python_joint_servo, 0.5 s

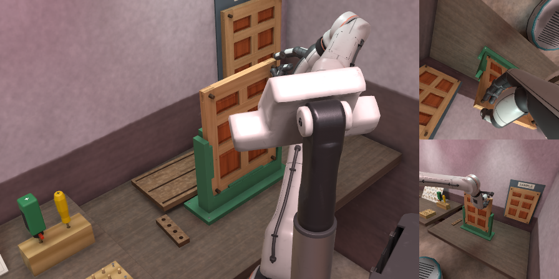R joints 78 33 59 19 91 89, 418 -679 455, 96 -25 -12, -7 21 -98, 21, tips 21 45 176, 32 86 177, 9 88 177, -14 57 94, -30 55 84. Torso joints 430. Base. Camera -240 603 1133, 49 -67 -55, -83 -56 -5
arm.servo_j([1.362, 0.576, 1.022, 0.324, 1.583, 1.552])
arm.gripper.move(0.021)
arm.move_thumb(0.021, 0.045, 0.176)
arm.move_index(0.032, 0.086, 0.177)
arm.move_middle(0.009, 0.088, 0.177)
arm.move_ring(-0.014, 0.057, 0.094)
arm.move_little(-0.030, 0.055, 0.084)
torso.move(0.430)
base.move(0.000, 0.000, 0.000)

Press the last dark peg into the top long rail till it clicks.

arm.servo_j([1.444, 0.455, 1.188, 0.371, 1.609, 1.425])
arm.gripper.move(0.059)
arm.move_thumb(0.021, 0.028, 0.176)
arm.move_index(0.034, 0.109, 0.179)
arm.move_middle(0.009, 0.105, 0.177)
base.move(0.002, -0.001, 0.004)
